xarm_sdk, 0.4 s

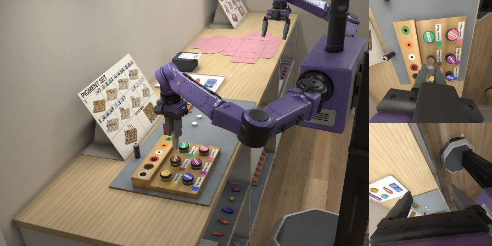R 401 -393 236, 2 39 -92, -100 6 0, 94. L 465 456 151, -1 -1 -100, -99 11 1, 22. Base. Camera -207 1497 885, 45 -75 -49, -87 -49 -6
right.set_servo_cartesian([400.8, -393.1, 236.1, -179.9, 22.8, -93.4])
right.set_gripper_position(850)
left.set_servo_cartesian([465.1, 455.8, 151.1, 179.6, -0.4, -96.5])
left.set_gripper_position(198)
base.move(0.0, 0.0, 0.0)

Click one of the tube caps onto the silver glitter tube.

right.set_servo_cartesian([400.8, -393.3, 235.8, -179.9, 22.8, -93.4])
left.set_servo_cartesian([507.2, 575.0, 141.9, 179.9, 0.3, -72.7])
left.set_gripper_position(112)
